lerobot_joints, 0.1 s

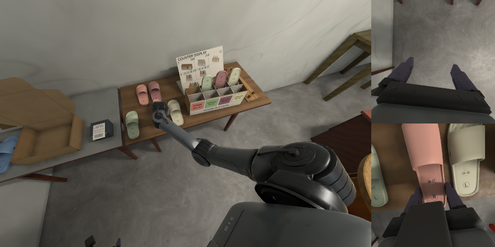R joints 32 -3 -1 62 46 -74 -14, 643 -297 837, 27 -15 -95, -49 -87 0, 59. L joints -29 7 0 133 31 -83 121, 326 328 867, 35 14 -93, -48 -82 -30, 94. Torso joints 471. Base. Head -49 60. Camera 204 -50 1587, 33 -37 -87, -75 -66 0
{"right_j1.pos": 32.0, "right_j2.pos": -3.2, "right_j3.pos": -1.2, "right_j4.pos": 62.4, "right_j5.pos": 45.7, "right_j6.pos": -74.3, "right_j7.pos": -14.5, "right_grip.pos": 63, "left_j1.pos": -28.9, "left_j2.pos": 6.6, "left_j3.pos": -0.1, "left_j4.pos": 132.9, "left_j5.pos": 30.7, "left_j6.pos": -82.9, "left_j7.pos": 120.6, "left_grip.pos": 100, "t1.pos": 470.6, "forward.pos": 0.0, "left.pos": 0.0, "turn_left.pos": 0.0, "pan.pos": -48.6, "tilt.pos": 60.2}

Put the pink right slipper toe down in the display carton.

{"right_j1.pos": 31.6, "right_j2.pos": -2.4, "right_j3.pos": -2.0, "right_j4.pos": 63.6, "right_j5.pos": 45.4, "right_j6.pos": -74.9, "right_j7.pos": -15.7, "right_grip.pos": 60, "left_j1.pos": -28.9, "left_j2.pos": 6.7, "left_j3.pos": -0.2, "left_j4.pos": 132.9, "left_j5.pos": 30.7, "left_j6.pos": -82.9, "left_j7.pos": 120.7, "left_grip.pos": 100, "t1.pos": 470.7, "forward.pos": 0.2, "left.pos": -0.1, "turn_left.pos": 0.0, "pan.pos": -48.5, "tilt.pos": 60.2}
